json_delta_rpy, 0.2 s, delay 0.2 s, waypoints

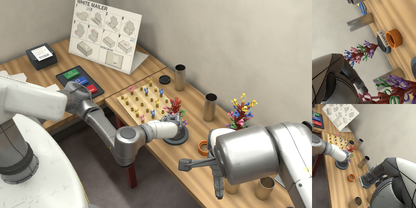R 388 -197 389, 0 0 -100, 71 70 0, 104, tips 9 -10 133, 25 112 135, 7 113 135, -11 113 131. L 561 133 159, 78 57 -26, -59 81 0, 7, tips 16 -34 134, 16 -67 136, 7 -48 70, -11 -46 62. Base. Camera 69 -405 960, 43 56 -71, 77 -64 -3

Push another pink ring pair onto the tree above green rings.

{"right": {"position": {"x": 0.1, "y": 0.3, "z": 0.0}, "rotation": {"roll": 0.2, "pitch": -0.1, "yaw": -0.3}, "thumb": {"thumb_x": 0.0, "thumb_y": 0.1, "thumb_z": 0.0}, "index": {"index_x": 0.0, "index_y": -0.1, "index_z": 0.0}, "ring": {"ring_x": 0.0, "ring_y": -0.1, "ring_z": 0.0}}, "left": {"position": {"x": 3.4, "y": 2.5, "z": -5.1}, "rotation": {"roll": 0.0, "pitch": 0.2, "yaw": 0.0}, "grip": 0.00, "thumb": {"thumb_x": 1.9, "thumb_y": -6.2, "thumb_z": -1.3}, "index": {"index_x": 1.6, "index_y": 7.5, "index_z": -2.6}, "middle": {"middle_x": -0.1, "middle_y": -0.1, "middle_z": 0.0}, "ring": {"ring_x": 0.0, "ring_y": 0.0, "ring_z": -0.1}}, "base": {"forward": 0.4, "left": 0.0, "turn_left": 0.0}}
